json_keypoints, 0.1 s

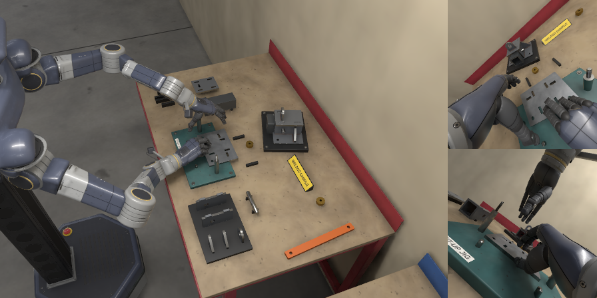R 614 -24 43, 70 25 -67, 63 22 74, 22, tips 14 29 124, 24 66 126, 6 66 125, -10 40 66, -22 39 59. L 645 22 120, 0 0 -100, -100 0 0, 96, tips 15 21 118, 22 -115 119, 4 -115 121, -13 -116 117, -28 -113 96. Base. Camera 367 -983 1197, 21 61 -76, 94 -33 0
{"right": {"points": [530.1, -53.6, 122.8, 600.8, -28.5, 26.7, 627.5, -19.0, 58.3], "thumb": [14.3, 28.6, 124.2], "index": [23.6, 66.1, 125.5], "middle": [5.9, 66.2, 125.0], "ring": [-9.9, 40.0, 65.9], "little": [-21.5, 38.9, 59.3]}, "left": {"points": [644.8, 22.2, 240.1, 587.0, 22.1, 120.0, 703.0, 21.8, 120.2], "thumb": [15.3, 21.2, 117.7], "index": [21.6, -114.9, 119.2], "middle": [4.0, -114.9, 120.7], "ring": [-12.9, -116.1, 116.9], "little": [-27.8, -112.6, 96.1]}, "base": [0.0, 0.0, 0.000]}

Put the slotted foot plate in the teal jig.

{"right": {"points": [530.6, -70.7, 122.0, 601.4, -45.5, 26.0, 627.9, -36.1, 57.3], "thumb": [13.1, 28.9, 124.3], "index": [23.6, 66.5, 125.4], "middle": [5.9, 67.0, 125.7], "ring": [-10.0, 39.9, 65.9], "little": [-21.3, 38.9, 59.3]}, "left": {"points": [652.7, 14.1, 214.3, 595.1, 14.0, 94.1, 711.1, 13.8, 94.5], "thumb": [15.3, 21.4, 117.6], "index": [21.5, -114.9, 119.2], "middle": [4.0, -115.6, 120.8], "ring": [-12.8, -116.1, 116.9], "little": [-27.7, -112.2, 96.3]}, "base": [-0.3, -0.1, 0.000]}
